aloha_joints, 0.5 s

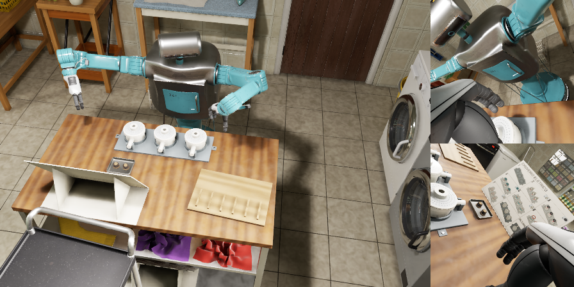R joints 147 82 -87 102 105 -89 -1, 508 -410 176, 0 0 -100, 90 43 0, 46, tips 15 16 124, 21 77 125, 4 77 125. L joints 147 37 -113 65 152 -115 -104, 531 255 177, 0 0 -100, 77 63 0, 85, tips 15 3 124, 21 -97 126, 4 -96 125. Torso joints 87. Base. Camera 1863 406 1418, -69 -9 -72, -15 99 2
[2.564, 0.641, -1.964, 1.126, 2.653, -2.006, -1.811, 0.89, 0.015, 0.003, 0.124, 0.021, -0.097, 0.126, 0.004, -0.096, 0.125, 2.560, 1.431, -1.520, 1.774, 1.834, -1.547, -0.013, 0.48, 0.015, 0.016, 0.124, 0.021, 0.077, 0.125, 0.004, 0.077, 0.125, 0.087, 0.000, 0.000, 0.000]

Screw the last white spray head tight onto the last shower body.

done
